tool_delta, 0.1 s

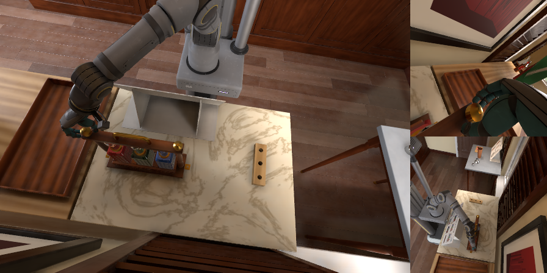R -311 548 235, 2 100 1, -97 2 -26, 35, tips 13 15 105, 20 63 105, 5 63 106. Base. Camera 802, 7 92 39, 100 -8 0

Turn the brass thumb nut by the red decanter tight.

R500500498498499425501t499500500i500500500m500501499 B500500500
